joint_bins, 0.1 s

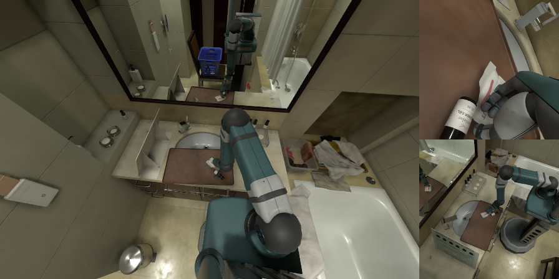R joints -25 69 118 -37 -19, 430 174 804, 0 -22 -98, 75 64 -14, 22, tips 16 28 124, 21 65 125, 4 66 125. Torso joints 813. Base. Head 8 55. Camera 11 183 1754, 57 8 -82, 14 -99 0

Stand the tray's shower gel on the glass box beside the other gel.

128 129 125 131 128 60 128 128 128 128 128 128 128 128 128 128 128 128 128 128 128
